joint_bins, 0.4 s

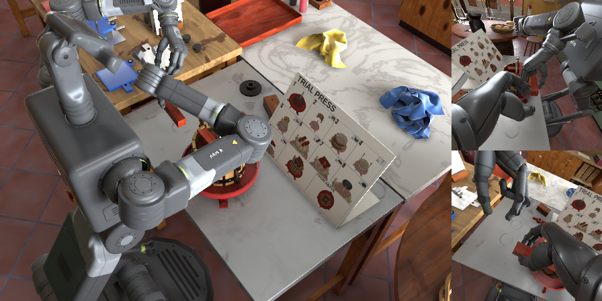R joints 79 -4 -80 117 50 -103 118, 286 164 243, -14 33 -94, 99 0 -14, 24, tips 15 27 125, 24 65 125, 6 65 126, -10 43 56, -22 42 51. L joints 93 67 -90 98 144 -88 -30, 321 248 301, -64 -17 -75, -26 97 0, 27, tips 15 -25 125, 24 -68 126, 6 -68 126, -10 -40 66, -22 -39 59. Torso joints 340. Base. Camera -122 -719 1185, 36 51 -78, 81 -58 0

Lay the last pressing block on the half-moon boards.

165 175 137 135 170 151 103 23 128 128 128 128 128 128 128 128 128 128 128 128 128 128 128 128 128 128 128 128 128 128 73 128 128 128 128 128 128 128 128 128 128 128 128 128 128 128 128 128 128 128
